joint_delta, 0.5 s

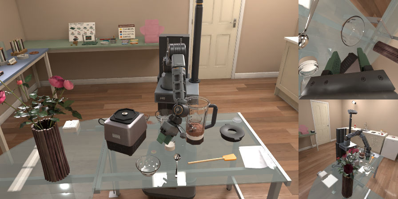R joints -11 52 91 -61 36 11, 616 11 161, 35 -45 -82, 67 -49 56, 46. Torso joints 587. Base. Camera 1635 140 927, -88 -17 -45, -18 98 -3

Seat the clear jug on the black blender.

R423324681381555471500 B500500500
